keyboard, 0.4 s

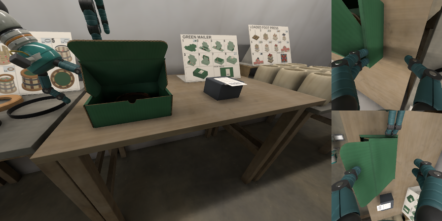R -165 -26 338, -5 97 22, -31 -22 92, 116, tips 0 -67 146, 12 66 147, -12 66 147. L -295 138 349, 44 89 13, -86 46 -24, 79, tips 0 49 146, 12 -48 147, -12 -48 147. Base. Head -15 31. Camera 994, 0 52 86, 100 0 0

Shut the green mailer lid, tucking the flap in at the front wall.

R> d11 f55 s34 e1 L> d1 f13 w1
